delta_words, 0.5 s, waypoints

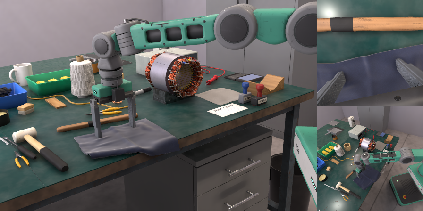R -152 419 999, -1 100 1, 81 0 58, 109. Camera 1194, -1 33 94, 100 5 0

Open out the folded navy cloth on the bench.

R right 32 down 5 away 5 tipright 1 open 1
